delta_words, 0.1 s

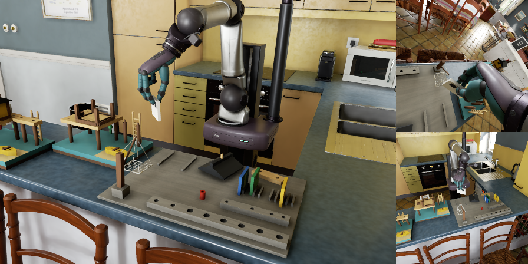R -116 245 881, 1 100 1, -91 1 -40, 3, tips 15 36 124, 24 55 125, 6 54 125, -10 43 56, -22 42 51. Base. Camera 496, 1 36 93, 100 -3 0

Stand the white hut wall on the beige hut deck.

R left 74 up 11 away 34 ccw 12 close 3t501511496i499495498m499494497r500499500l500500500 B500500500
